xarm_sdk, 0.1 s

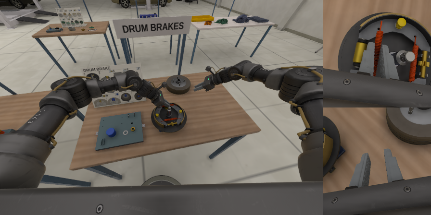R 711 -257 134, 28 64 -72, 91 -41 -1, 25. L 585 -51 107, 11 -63 -77, -98 -17 0, 11. Base. Head -1 51. Camera 126 -1 644, 63 -1 -78, -2 -100 0
right.set_servo_cartesian([710.7, -257.3, 133.5, -179.6, -44.2, 65.3])
right.set_gripper_position(193)
left.set_servo_cartesian([585.1, -51.1, 106.7, -179.9, -39.9, -80.0])
left.set_gripper_position(83)
base.move(0.0, 0.0, 0.0)
head.move(-1.1, 51.1)

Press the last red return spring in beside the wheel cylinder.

right.set_servo_cartesian([710.6, -257.6, 133.4, -179.5, -44.2, 65.3])
left.set_servo_cartesian([584.7, -51.1, 106.8, -180.0, -39.8, -80.1])
left.set_gripper_position(0)
